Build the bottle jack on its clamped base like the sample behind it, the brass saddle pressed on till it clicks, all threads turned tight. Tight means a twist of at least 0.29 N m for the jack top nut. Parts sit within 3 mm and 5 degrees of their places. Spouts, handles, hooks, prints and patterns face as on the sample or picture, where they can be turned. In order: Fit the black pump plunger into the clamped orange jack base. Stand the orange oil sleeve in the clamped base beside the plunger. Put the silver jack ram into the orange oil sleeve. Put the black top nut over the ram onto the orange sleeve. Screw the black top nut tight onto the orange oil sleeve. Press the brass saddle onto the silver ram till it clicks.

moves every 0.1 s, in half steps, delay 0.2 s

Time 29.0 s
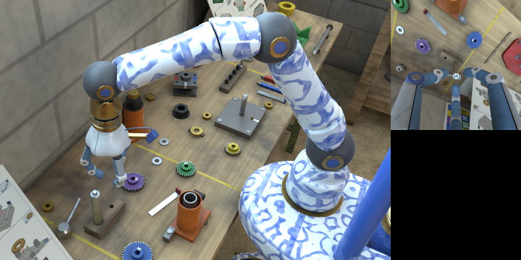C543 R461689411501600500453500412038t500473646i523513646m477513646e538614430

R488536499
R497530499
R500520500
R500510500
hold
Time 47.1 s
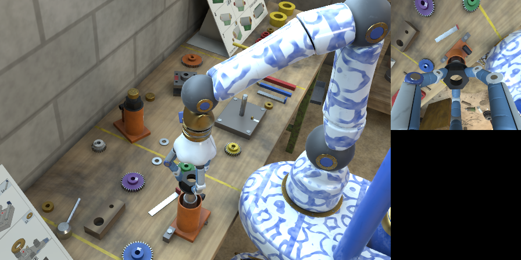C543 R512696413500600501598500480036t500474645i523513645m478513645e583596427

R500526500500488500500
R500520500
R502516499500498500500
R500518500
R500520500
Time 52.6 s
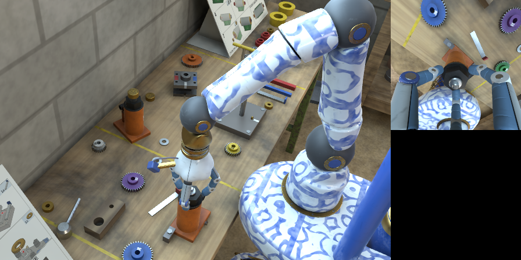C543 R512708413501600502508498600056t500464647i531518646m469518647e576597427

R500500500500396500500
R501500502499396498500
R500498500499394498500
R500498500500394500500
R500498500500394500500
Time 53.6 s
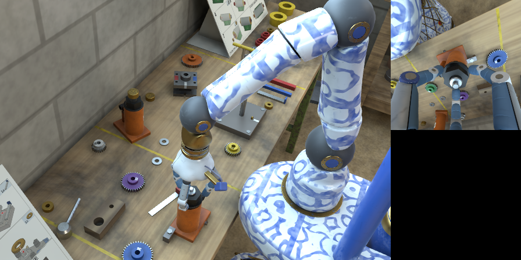C543 R512707413500600502407501464056t500464647i531518646m469518647e576597427

R500500500499394498500
R500498500500394500500
R500498500500394500500
R500498500500396500500
R500500500500396500500
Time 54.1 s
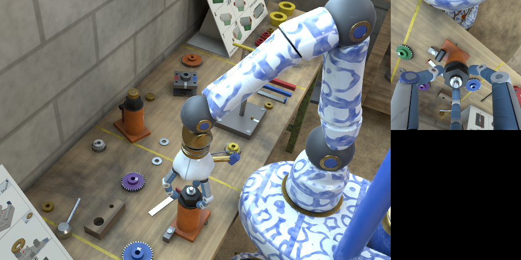C543 R512707413500600502490502401056t500464647i531518646m469518647e576597428

R500500500501394497500
R500498500501396497500
R500498500500406500500
R500498500500428500500
R500500500500452500500t500506500i495497500m504497500
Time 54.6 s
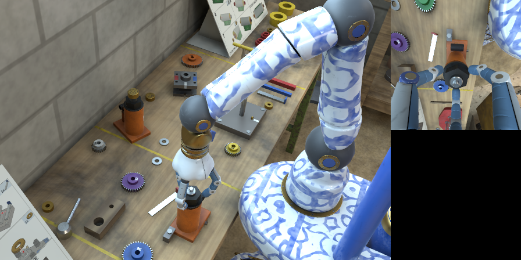C543 R512707413500600502570501428056t500464647i531518646m469518647e576597428

R500500500500474500500t500511500i490495500m509494500
R501498502500490500500t500505499i494497499m506496499
Rt500518493i478487490m523487490
R500500500500500500500t500530484i464479475m536479475
Rt500537477i457474463m544474462
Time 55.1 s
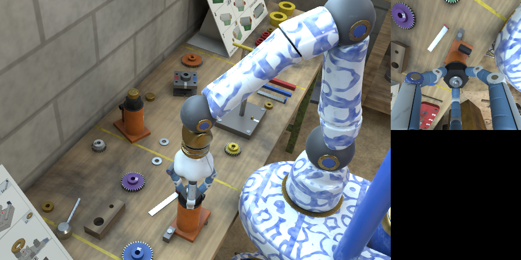C543 R512707413500600502585501447039t500473646i524514646m476514646e576597428

Ri457475463
R500498500500512500500m543475463
R500498500500534500500
R500498500500560500500
R500498500501586502500
R500498500501602502500
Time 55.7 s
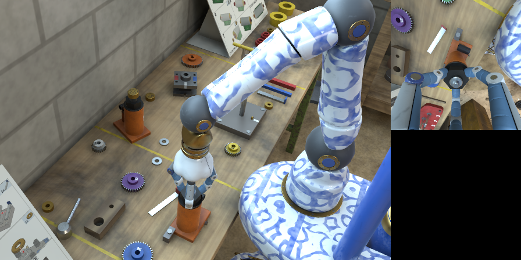C543 R512707413501600502574501433036t500475645i523513645m477514645e576597428

R500498500501606502500
R500498500500606500500
R500498500501606502500
R500498500501606502500
R500498500501606502500
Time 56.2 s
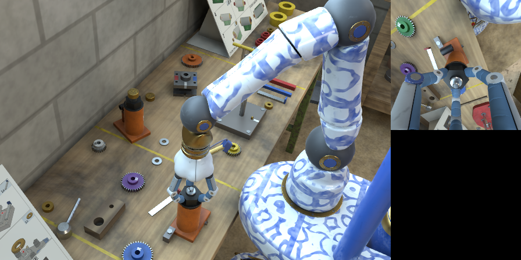C543 R512707413501600502487502401036t500475645i523513645m478514645e576597428

R500498500501606502500
R498498501501606502500
R498498501501606502500
R498498501501606502500
R498498501501606502500
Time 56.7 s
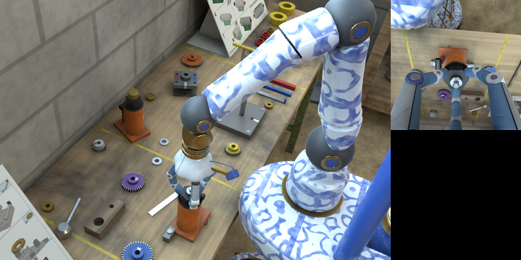C543 R512707413501600502409502458036t500475645i523513645m478514645e576597427

R498498501501606502500
R498498501501606502500
R498498501501608502500
R498498501501606502500
R498498501501606502500
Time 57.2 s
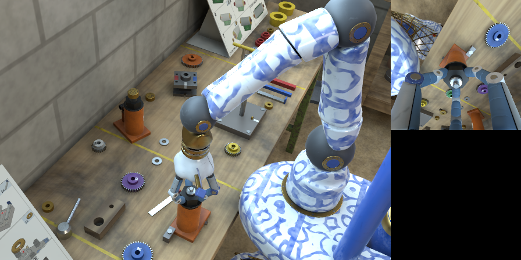C543 R512707413501600502417500555036t500475645i523513645m478513645e576597427

R499498503501606502500
R499498503500606500500
R499498503500606500500
R499498503503608501500
R499498503503606501500
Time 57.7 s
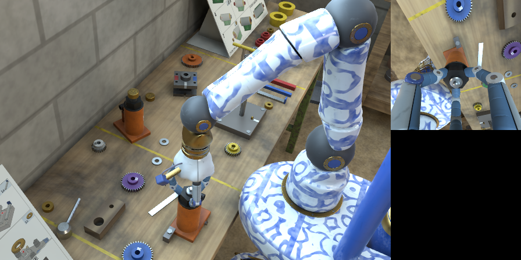C543 R512707413501600501512499599036t500475645i523513645m477513645e576597427

R501498502500606500500
R501498502500594500500t500520491i474486486m525484486
R501498502500572500500t500499500i499500500m500499500
R501498502500546500500i501500500m499500500
R500500500500520500500t500499500i501500500m500501500
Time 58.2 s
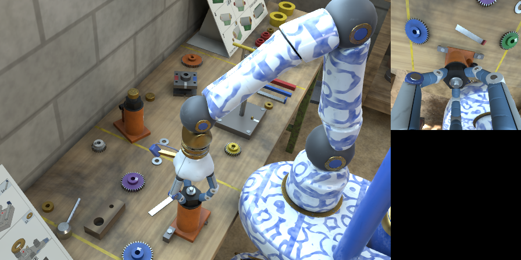C543 R512707413500600501582499557037t500474645i523513645m477513646e576597426

Rt500499500i501501500m500501500
Rt500498500i501501500m499501500
Rt500494500i505504500m494503500
Rt500493501i505504500m493503500
Rt500495501m495502500
